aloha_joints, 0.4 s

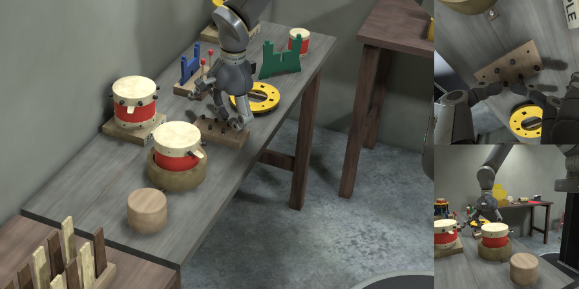R joints 9 50 -8 96 1 38 6, 617 -149 36, 1 -1 -100, 78 -62 2, 15, tips 0 -20 158, 30 125 157, 0 18 160, -30 123 159. Torso joints 685. Camera 208 1260 1021, 24 -78 -58, -95 -32 3
[0.150, 0.881, -0.143, 1.683, 0.018, 0.667, 0.103, 0.10, 0.000, -0.020, 0.158, 0.030, 0.125, 0.157, 0.000, 0.018, 0.160, -0.030, 0.123, 0.159, 0.685]

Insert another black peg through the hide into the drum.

[0.154, 0.911, -0.137, 1.674, 0.028, 0.641, 0.108, 0.03, 0.000, -0.015, 0.158, 0.030, 0.125, 0.156, 0.000, 0.013, 0.160, -0.030, 0.125, 0.156, 0.685]
